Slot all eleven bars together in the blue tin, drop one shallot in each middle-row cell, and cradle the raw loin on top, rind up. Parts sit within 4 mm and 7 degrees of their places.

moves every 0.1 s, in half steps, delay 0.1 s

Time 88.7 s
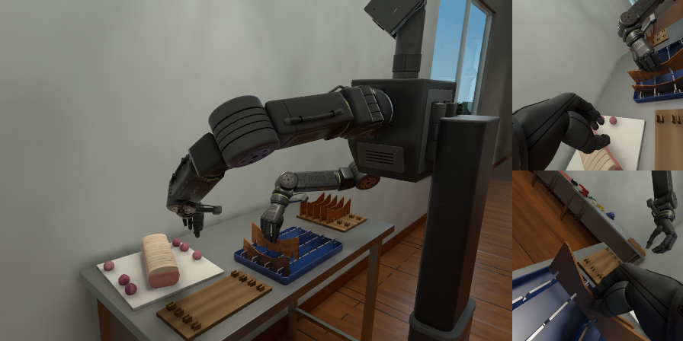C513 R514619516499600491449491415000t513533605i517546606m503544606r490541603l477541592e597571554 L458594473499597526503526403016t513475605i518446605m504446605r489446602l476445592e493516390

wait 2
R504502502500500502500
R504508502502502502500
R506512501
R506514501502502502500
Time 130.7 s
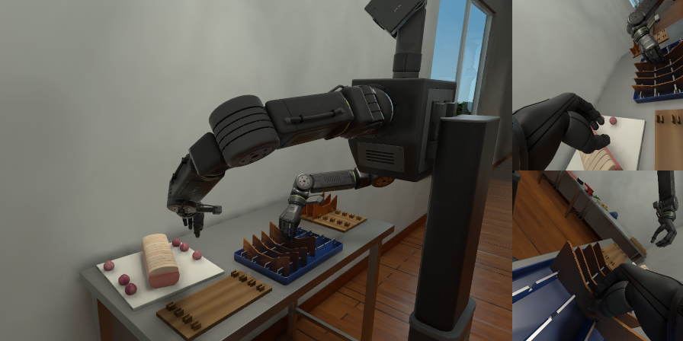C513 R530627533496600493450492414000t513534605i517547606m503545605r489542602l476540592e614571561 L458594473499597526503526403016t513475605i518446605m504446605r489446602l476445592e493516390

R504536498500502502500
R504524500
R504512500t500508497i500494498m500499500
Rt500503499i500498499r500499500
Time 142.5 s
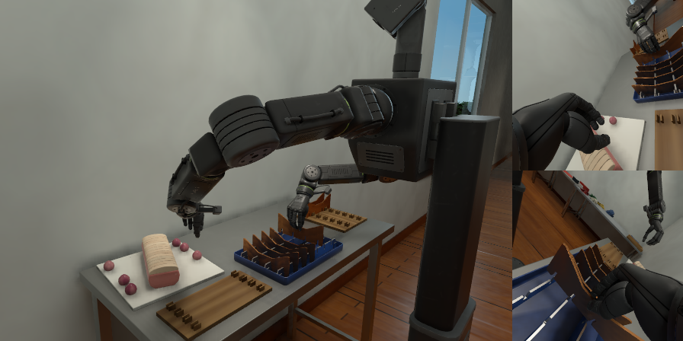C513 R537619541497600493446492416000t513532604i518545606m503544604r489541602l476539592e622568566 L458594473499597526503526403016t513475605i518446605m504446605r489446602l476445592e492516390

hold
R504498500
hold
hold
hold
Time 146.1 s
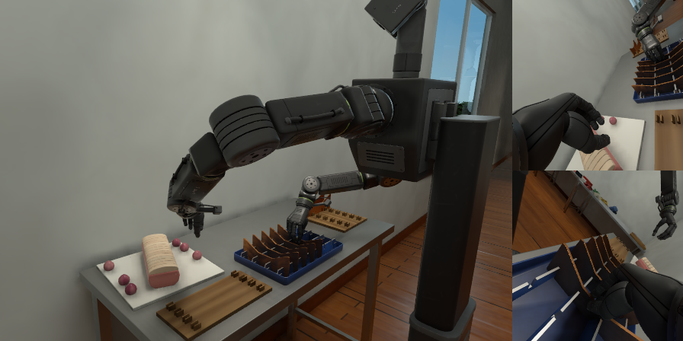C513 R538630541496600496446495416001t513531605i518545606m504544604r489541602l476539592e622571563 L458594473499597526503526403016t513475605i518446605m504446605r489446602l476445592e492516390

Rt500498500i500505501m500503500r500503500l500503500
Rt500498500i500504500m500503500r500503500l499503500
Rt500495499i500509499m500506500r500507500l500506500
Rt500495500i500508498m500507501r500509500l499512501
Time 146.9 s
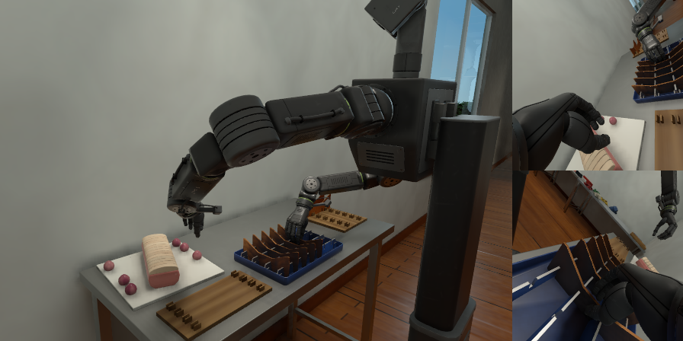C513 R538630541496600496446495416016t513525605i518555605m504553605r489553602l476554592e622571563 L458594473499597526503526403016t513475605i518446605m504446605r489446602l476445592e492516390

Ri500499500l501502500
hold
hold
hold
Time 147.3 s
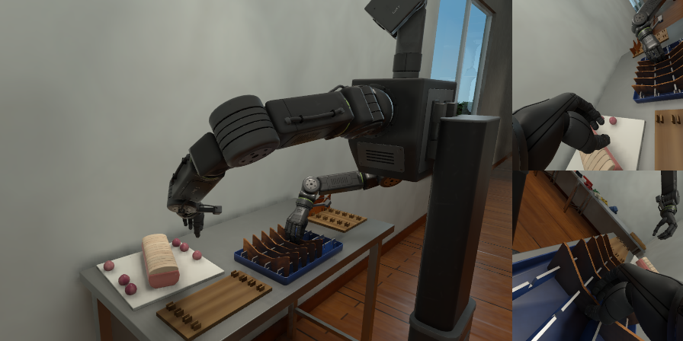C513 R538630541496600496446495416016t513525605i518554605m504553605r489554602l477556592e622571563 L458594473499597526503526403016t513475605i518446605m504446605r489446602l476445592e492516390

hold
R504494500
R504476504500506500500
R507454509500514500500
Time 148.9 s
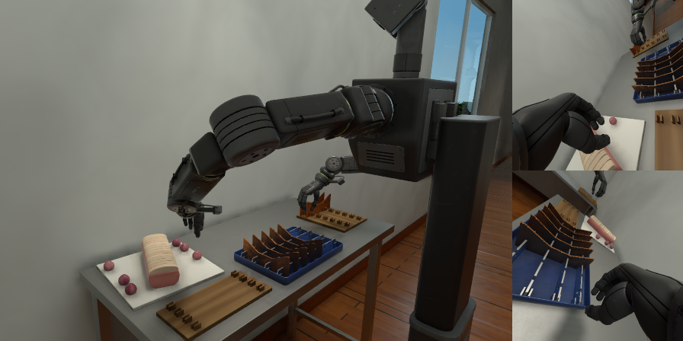C513 R553613582492600499404492473016t513525605i518554605m504553605r489554602l477556592e648558571 L458594473499597526503526403016t513475605i518446605m504446605r489446602l476445592e492516390

R541498603500546502500
R541500601500544502500
R539498601500546502500
R541500601500546502500
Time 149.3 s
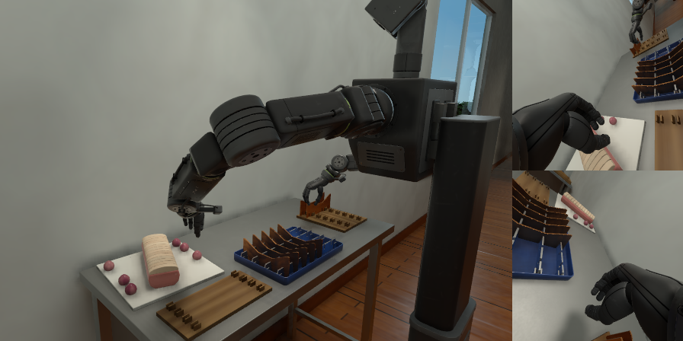C513 R559613600491600501400491500016t513525605i518554605m504553605r489554602l477556592e652555571 L458594473499597526503526403016t513475605i518446605m504446605r489446602l476445592e492516390

R541500601500546500500
R541500603500544500500
R539502601500544500500
R539506601500546502500
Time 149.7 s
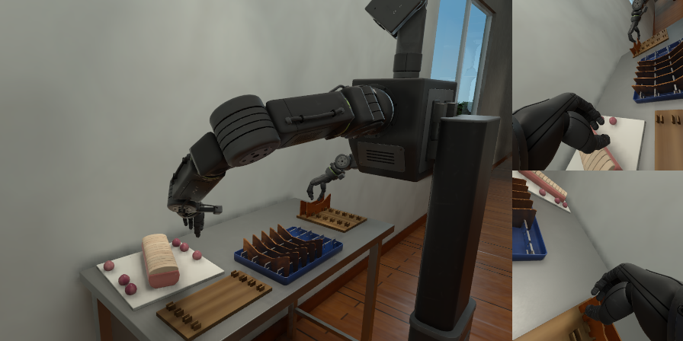C513 R566614618491600502404490526016t513525605i518554605m504553605r489554602l477556592e652554572 L458594473499597526503526403016t513475605i518446605m504446605r489446602l476445592e492516390

R539516599502546502500
R536524593502544502500
R528534572500534500500
R520536546500524500500
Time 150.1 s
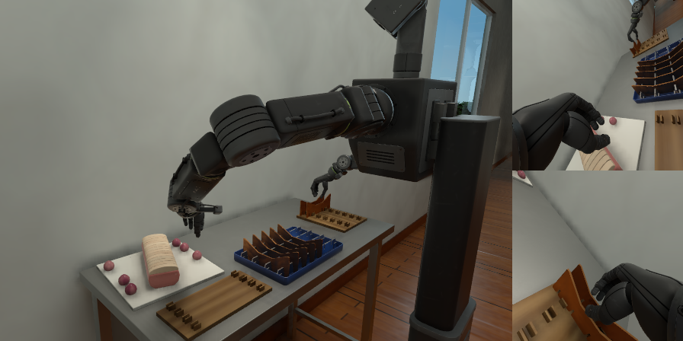C513 R572617634491599505414489550016t513525605i518554605m504553605r489554602l477556592e649556572 L458594473499597526503526403016t513475605i518446605m504446605r489446602l476445592e492516390

R510528523500514500500
R505514508502506500500
hold
hold
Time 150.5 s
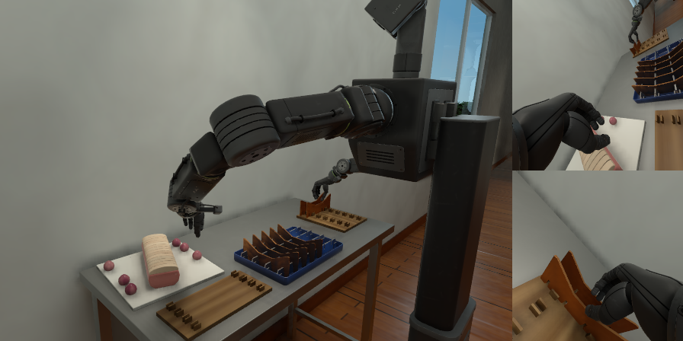C513 R573621637491599505417489555016t513525605i518554605m504553605r489554602l477556592e646557572 L458594473499597526503526403016t513475605i518446605m504446605r489446602l476445592e492516390

hold
hold
R500500498
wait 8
R502514498
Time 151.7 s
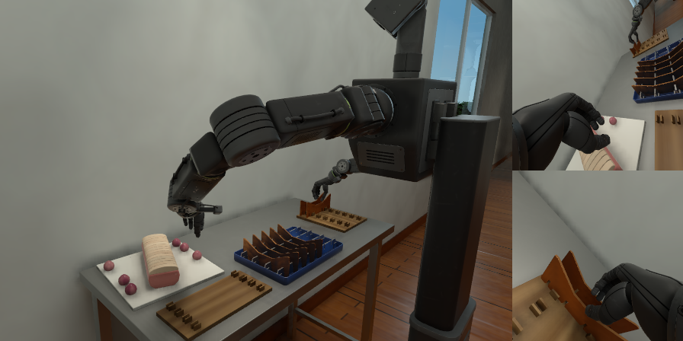C513 R573621637491599505417489555016t513525605i518554605m504553605r489554602l477556592e646557572 L458594473499597526503526403016t513475605i518446605m504446605r489446602l476445592e492516390

R502530498
R500542498
R500542500
R500530500
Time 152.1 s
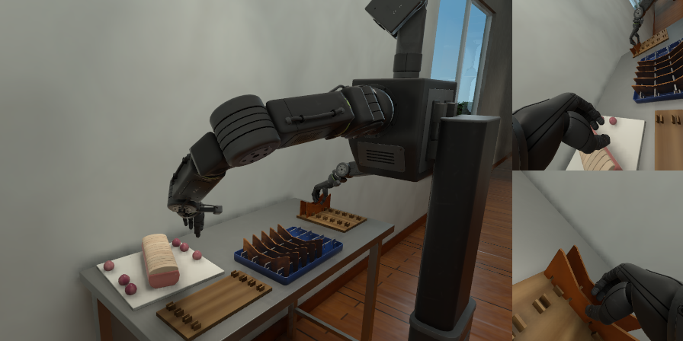C513 R573627637491599505417489555016t513525605i518554605m504553605r489554602l477556592e643560571 L458594473499597526503526403016t513475605i518446605m504446605r489446602l476445592e492516390

hold
hold
Rt500503500i500499500m499497500r500497500l500497500
Rt500505500i500496500m499495500r500495500l500494500
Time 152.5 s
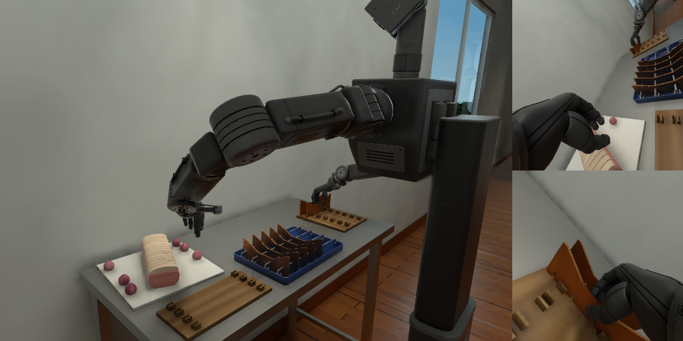C513 R573629637491599505417489555015t513525605i518554605m504553605r489554602l477556592e642561571 L458594473499597526503526403016t513475605i518446605m504446605r489446602l476445592e492516390

Rm500495500r500495500
Rt499505500i500496500m500495500r500495500l500494500
R502498498t499505500i500496500m500495500r500495500l500494500
Rt500505500i500496500m500495500r500495500l500494500
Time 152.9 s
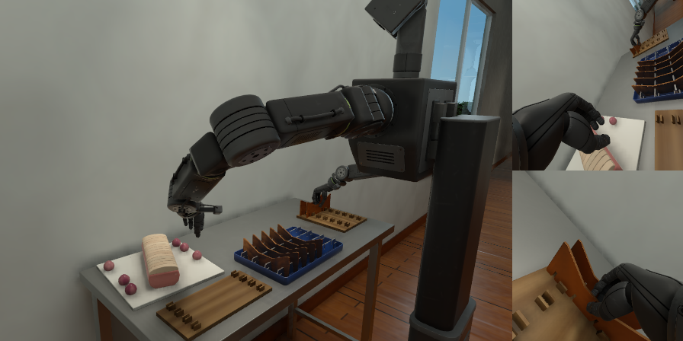C513 R573629637491599505417489555004t513531605i518549605m503546605r489548602l477548592e642561571 L458594473499597526503526403016t513475605i518446605m504446605r489446602l476445592e492516390

Rt500505500i500496500m500495500r500494500
Rt500500499i500495500m500499499
Rt500505498i500499499m500498499r500496500l500497500
Rt501510496i500497498m500498498
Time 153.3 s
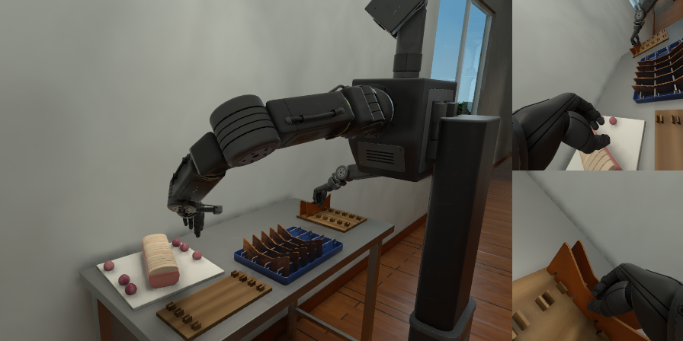C513 R573629637491599506417489555002t512531605i518546606m503544605r489542602l477544592e642561571 L458594473499597526503526403016t513475605i518446605m504446605r489446602l476445592e492516390

R502496500t501514495m501497499
R502478500i499496499r501498499
R502456500i499496499
R502426500t501510497m500496498r501497498
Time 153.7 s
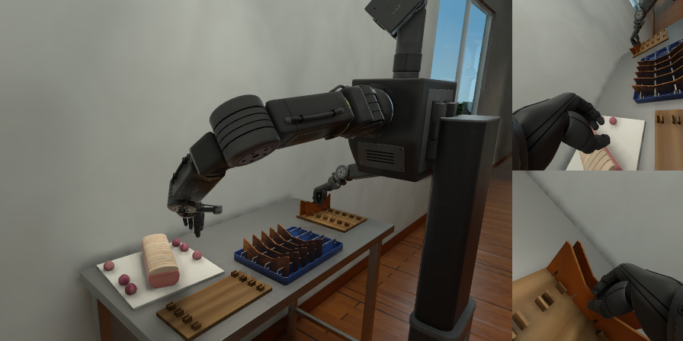C513 R573626637491599506417489555000t513533604i517547605m504545606r489542603l477542592e644559571 L458594473499597526503526403016t513475605i518446605m504446605r489446602l476445592e492516390

R502410498r501496498
R502408498t500510497i500494498r500498499
R502422498
R502450498
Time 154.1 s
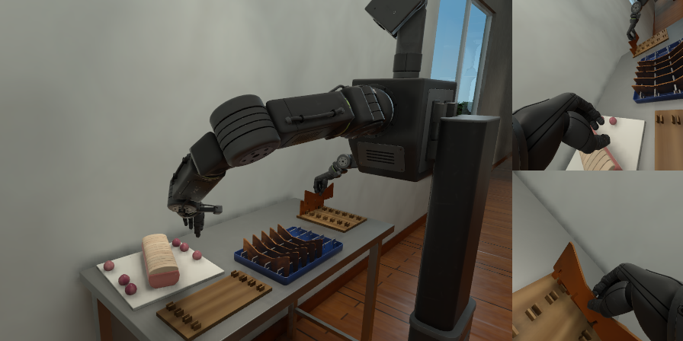C513 R573612637491599506417489555000t513533605i518548605m503544605r489540602l477542592e650554573 L458594473499597526503526403016t513475605i518446605m504446605r489446602l476445592e492516390

R502476500500500500500
hold
hold
R502498498
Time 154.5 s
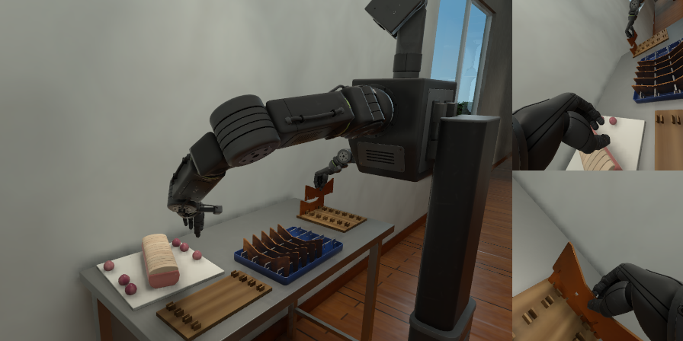C513 R573609637491599506417489555000t513533605i518548605m503544605r489540602l477542592e651553574 L458594473499597526503526403016t513475605i518446605m504446605r489446602l476445592e492516390

hold
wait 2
R494500478500496500500
R488502457500490500500
R483504437500480500500t499511496m500497499
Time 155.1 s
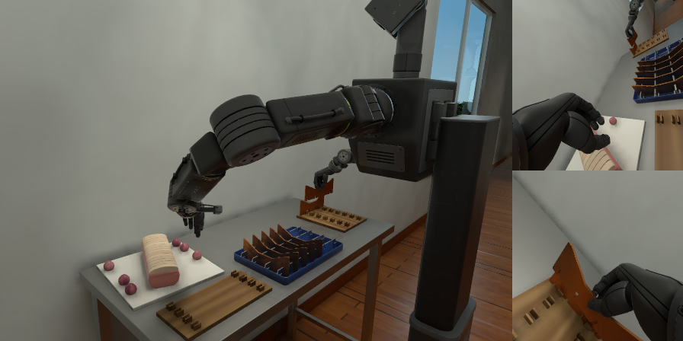C513 R572609634491599505416490553000t513533605i518548605m503544605r489540602l477542592e652553573 L458594473499597526503526403016t513475605i518446605m504446605r489446602l476445592e492516390

R482504427500470500500
R479504424500462500500
R477506422498456500500
R477506424498454498500
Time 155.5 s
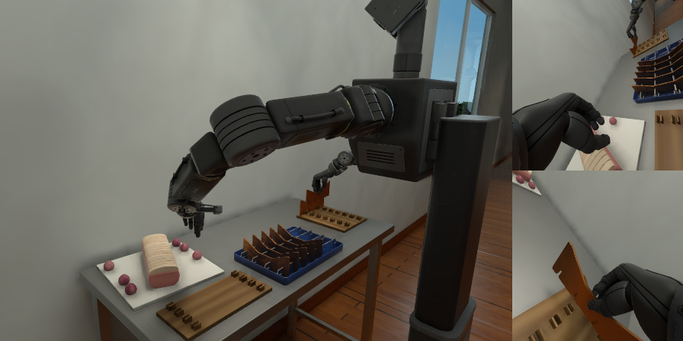C513 R568610622491599504407490535000t513534605i518548605m503544606r489540602l477542592e654552572 L458594473499597526503526403016t513475605i518446605m504446605r489446602l476445592e492516390

R477506424498454498500
R477504424498452500500
R479504422498452500500
R479504422498452500500t498510496r501500500
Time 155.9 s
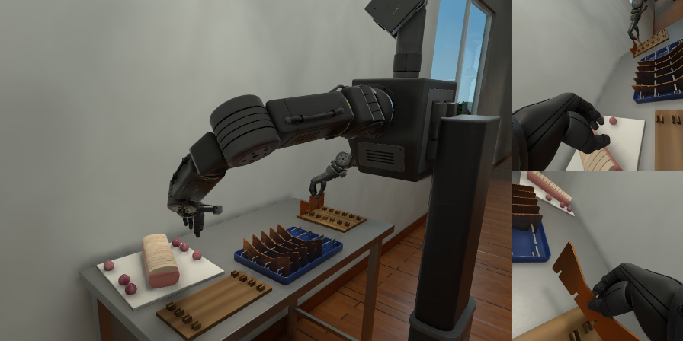C513 R564612609491600501401491508000t513534605i518548605m503544606r489540602l477542592e654553572 L458594473499597526503526403016t513475605i518446605m504446605r489446602l476445592e492516390

R477504422498452500500
R477506424498454500500
R477506424498454500500
R477504424498454500500
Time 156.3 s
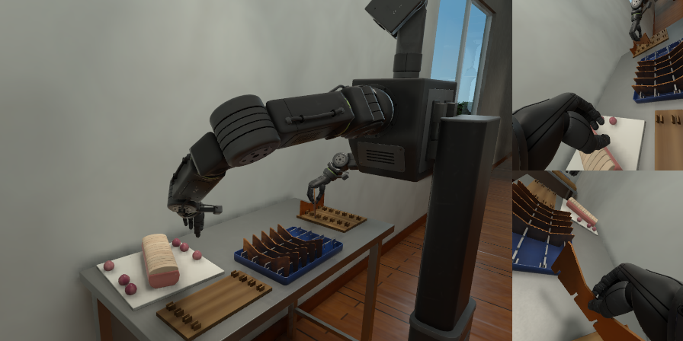C513 R560613596491600497402491481000t513533605i518547605m503544606r490541602l477542592e651555572 L458594473499597526503526403016t513475605i518446605m504446605r489446602l476445592e492516390

R477504424498452498500
R479504424498452498500
R479506424498452500500
R479504424498454500500
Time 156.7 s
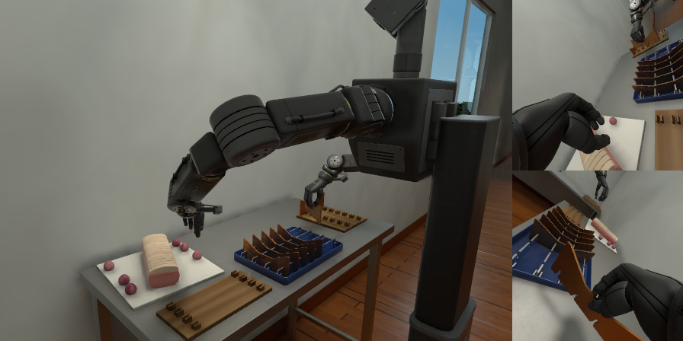C513 R556614582493600494411491454000t512533604i518547605m503544606r490541602l477542592e646558572 L458594473499597526503526403016t513475605i518446605m504446605r489446602l476445592e492516390

R477506424498454500500
R477504424500454500500
R477506424500454500500
R477506424500454500500
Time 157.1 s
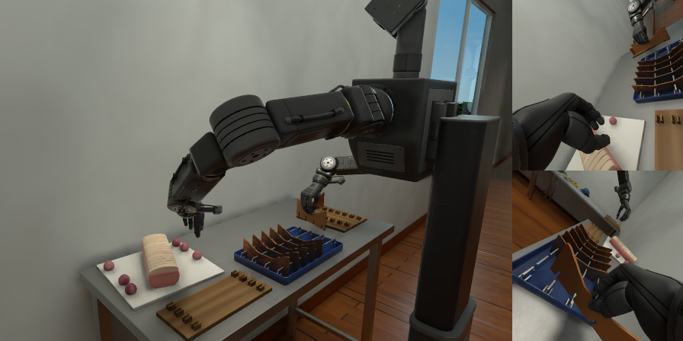C513 R552615569495600493427491432000t512533604i518547605m503544606r490541602l477542592e639561571 L458594473499597526503526403016t513475605i518446605m504446605r489446602l476445592e492516390

R477508424498454498500
R477508426498456498500e446510503
R480508427498460498500e449500508
R482512435498470500500e458500506
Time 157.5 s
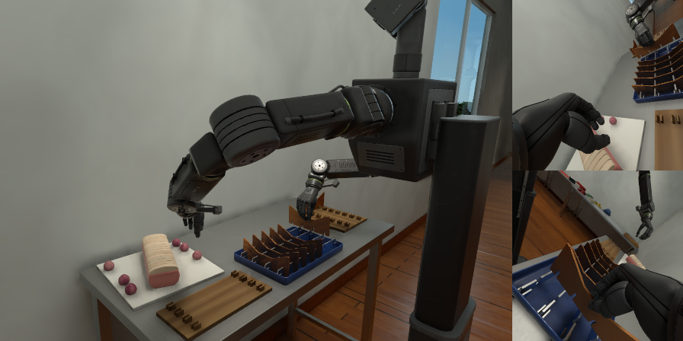C513 R548617556498600491448491415000t512533604i518547605m503544606r490541602l477542592e631563571 L458594473499597526503526403016t513475605i518446605m504446605r489446602l476445592e493516390

R487514447500480500500t500510497m501496498r499500500
R493510466
R499504484
hold
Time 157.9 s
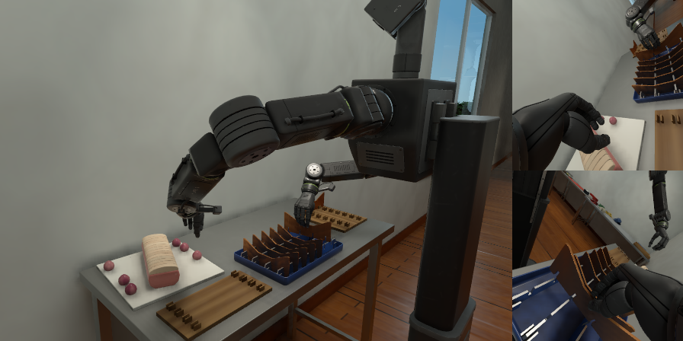C513 R546619549499600491455492411000t512533605i518547605m504544606r489542603l477542592e627564571 L458594473499597526503526403016t513475605i518446605m504446605r489446602l476445592e493516390

hold
hold
R502498500
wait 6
R504500500
R504500500502502502500
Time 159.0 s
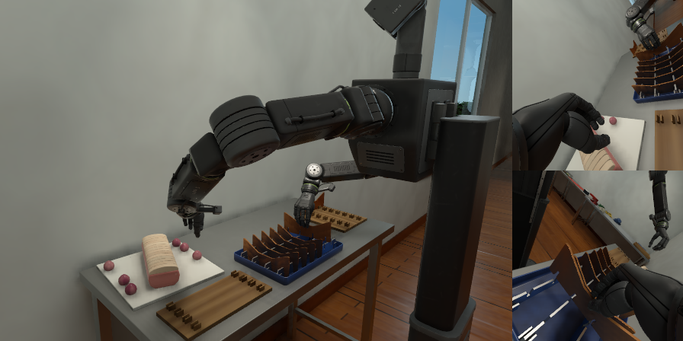C513 R546619549499600491455492411000t512533605i518547605m504544606r489542603l477542592e627564571 L458594473499597526503526403016t513475605i518446605m504446605r489446602l476445592e493516390

R504502500502506504500t501510496r501498500
R504502500504508504500
R504502500506508503500
R504502500506508503500
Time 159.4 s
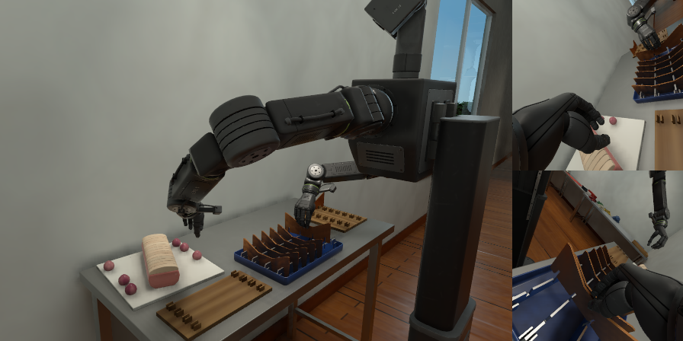C513 R546620549497600493452493413000t513533604i518547605m504544606r490541603l477542592e628564570 L458594473499597526503526403016t513475605i518446605m504446605r489446602l476445592e493516390

R504502500
R504506500502504502500
R502514500
R504522500
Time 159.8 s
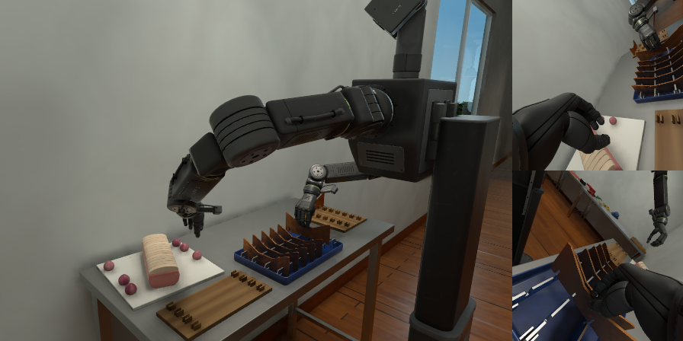C513 R546621549496600495449494414000t513533604i518547605m504544606r490541603l477542592e630565570 L458594473499597526503526403016t513475605i518446605m504446605r489446602l476445592e493516390

R504518500
hold
hold
hold
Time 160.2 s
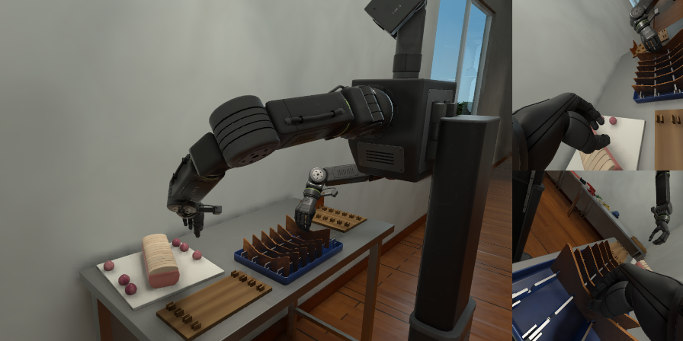C513 R546623549496600495449494414000t513533604i518547605m504544606r490541603l477542592e629565569 L458594473499597526503526403016t513475605i518446605m504446605r489446602l476445592e493516390

hold
R502512500500498500500
R500526500502496500500
R500536498
R502536498502496502500
R504526500
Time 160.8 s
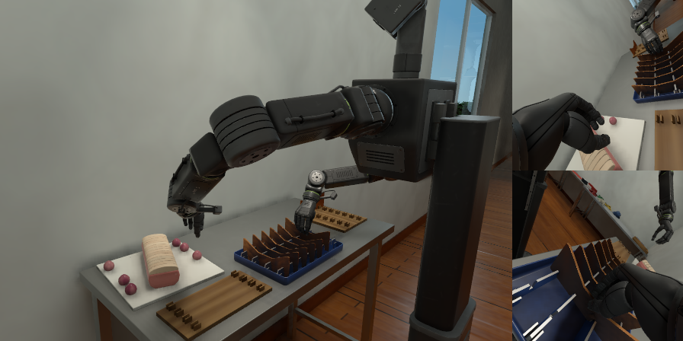C513 R546628549496600496451495413000t513533604i518547605m504544606r490541603l477542592e628567568 L458594473499597526503526403016t513475605i518446605m504446605r489446602l476445592e493516390

Rt500507498i500496498m500497498
R502504500500498500500t500502499i500499499m500499499r500500499
R502502500t500499500i500501500m500501500r500501500l500501500
Rt500499500i500501500m500502500r500502500l500502500
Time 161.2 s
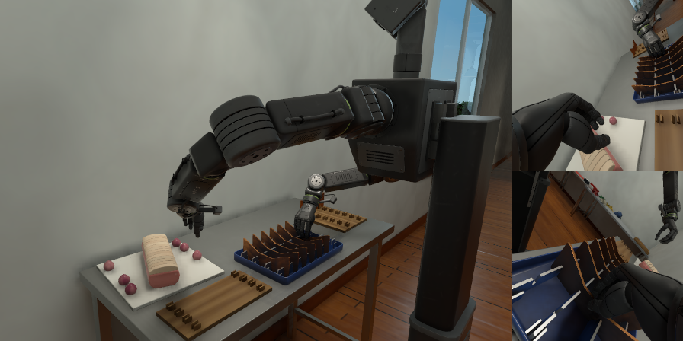C513 R546630549496600496452494412001t513533605i518548605m504544605r490541603l477542592e627567567 L458594473499597526503526403016t513475605i518446605m504446605r489446602l476445592e493516390

Rt500498500i500502500m500503500r500503501l500503500
Rt500498500i500503500m500503500r500503500l500503500
Rt500494500i500506500m500507500r500507500l500507500
Rt500494500m500507500r500509500l500510500
